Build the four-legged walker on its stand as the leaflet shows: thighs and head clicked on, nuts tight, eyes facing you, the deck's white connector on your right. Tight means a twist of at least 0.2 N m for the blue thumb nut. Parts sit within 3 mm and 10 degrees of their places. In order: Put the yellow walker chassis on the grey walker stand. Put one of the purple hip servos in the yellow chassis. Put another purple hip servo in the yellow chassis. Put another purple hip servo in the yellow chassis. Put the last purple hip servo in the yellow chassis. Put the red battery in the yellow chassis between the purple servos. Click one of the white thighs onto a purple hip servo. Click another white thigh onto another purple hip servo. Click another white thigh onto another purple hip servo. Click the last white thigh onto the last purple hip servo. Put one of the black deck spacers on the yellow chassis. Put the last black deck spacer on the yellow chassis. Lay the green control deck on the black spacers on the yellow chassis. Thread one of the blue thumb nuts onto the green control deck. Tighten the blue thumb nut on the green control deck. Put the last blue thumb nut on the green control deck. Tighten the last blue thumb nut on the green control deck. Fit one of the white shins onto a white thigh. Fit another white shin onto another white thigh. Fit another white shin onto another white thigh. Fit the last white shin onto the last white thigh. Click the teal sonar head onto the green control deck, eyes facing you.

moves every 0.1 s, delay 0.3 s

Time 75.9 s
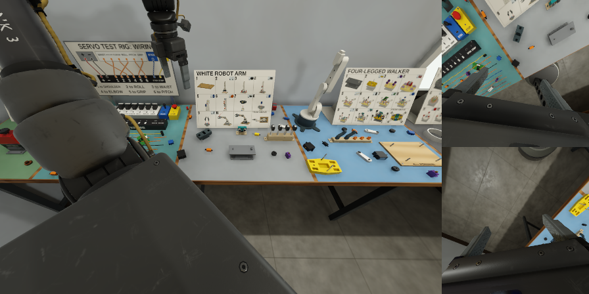C548 R660559250500600500430500571110e597487238 L461559377500600500570500429110e417483332 E546549

hold
R500498500 L500498500
R500492500e500492500 L500492500e500492500
R500484500e500483500 L500483500e500483500
R500475499e500476500 L500475499e500476499
R499470499e500474497 L499471499e502474498
R500472499e500476497 L500473500e501475498
R500477500e500477499 L500476500e500477500
R501479500e500478500 L500478500e500478500
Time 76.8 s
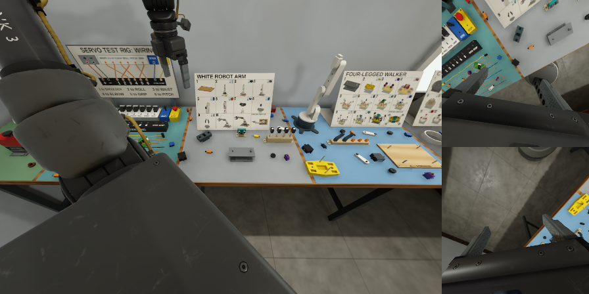C548 R660558250500600500430500571110e597486238 L461558377500600500570500429110e417482331 E546549

R500479501e500478501 L500479500e499478500
R500477500e500477500 L500478500e500477500
R500477499e500477501 L500477499e500477501
R500479499e500478502 L500479500e499478502
R500485500e500481504 L500485500e498482503
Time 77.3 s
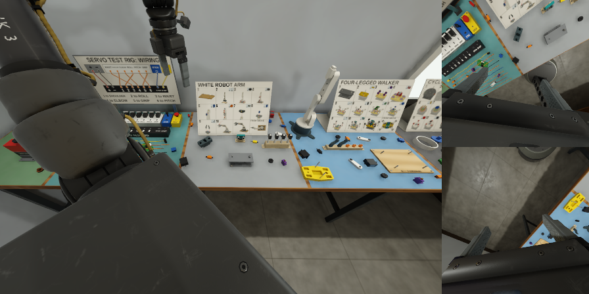C548 R660557250500600500430500571110e597486237 L461557377500600500570500429110e417482331 E546549

L500493500
R500498501 L500498500
hold
hold
hold
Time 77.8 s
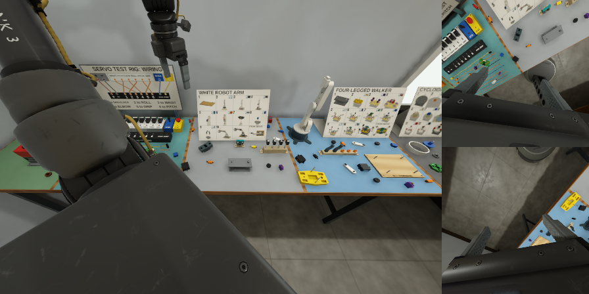C548 R661559250500600500430500571110e597487239 L461559377500600500570500429110e417483332 E546549

hold
E492501
E469504
E435509
E402513
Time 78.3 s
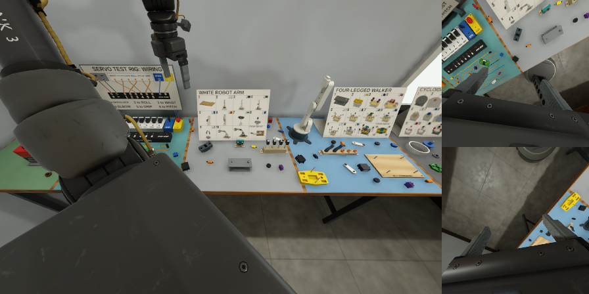C548 R660559250500600500430500571110e597487238 L461558377500600500570500429110e417483332 E546549

E379517
E371517
E382516
E409512
hold
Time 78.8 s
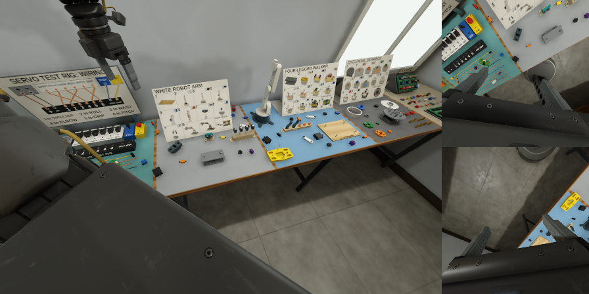C551 R645558303500600500410500544110e589486271 L415558357500600500590500456110e388482299 E526551

hold
hold
hold
hold
hold
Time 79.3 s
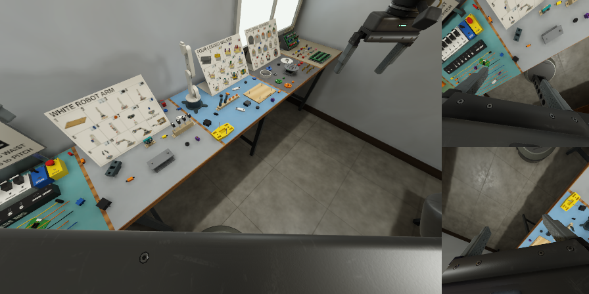C555 R599557360500600500400500501110e563485306 L369557308500600500600500500110e370481244 E501555

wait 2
R503503500500501499500
R509508502500503497500
R518516505499506495500 L500500500
R528523507499508492500
R538529508500510488500
R547533508500511484500
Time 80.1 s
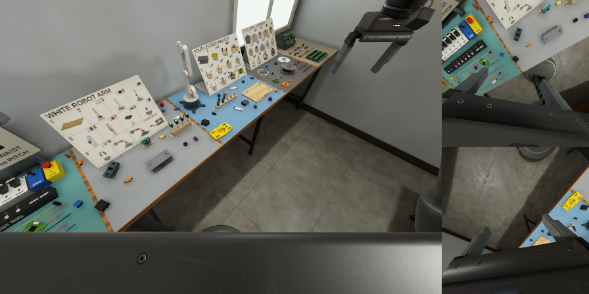C555 R600558361502600500400502501110e562486308 L368556307500600500600500500110e370481243 E500555

R555534507500512480500
R561532506500511476500
R566528505501509472500
R568522505501506469500e485561526
R567514506501502467500e485566523
